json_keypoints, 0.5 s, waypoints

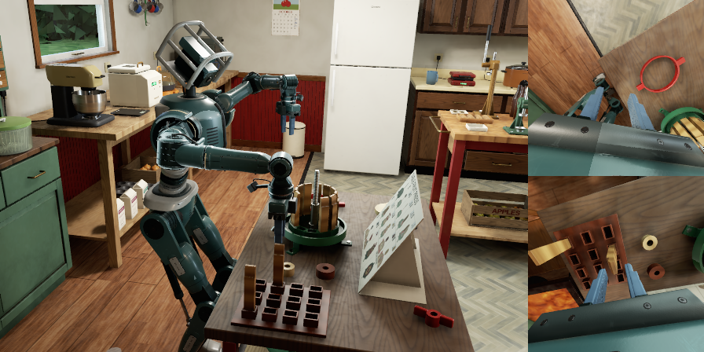R 459 -514 186, 1 1 -100, 2 100 1, 32. L 360 289 282, 1 0 -100, 74 -68 1, 44. Base. Camera 633 -1721 799, -17 93 -34, 98 19 2
{"right": {"points": [457.1, -514.9, 305.9, 458.2, -539.8, 185.7, 459.3, -487.7, 186.2]}, "left": {"points": [359.2, 289.1, 401.9, 383.5, 267.3, 282.1, 336.4, 310.3, 281.7]}, "base": [0.0, 0.0, 0.000]}

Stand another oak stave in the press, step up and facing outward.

{"right": {"points": [456.8, -519.7, 304.8, 458.8, -545.6, 184.8, 458.5, -493.5, 184.9]}, "left": {"points": [359.3, 289.3, 401.6, 383.5, 267.5, 281.8, 336.4, 310.6, 281.4]}}
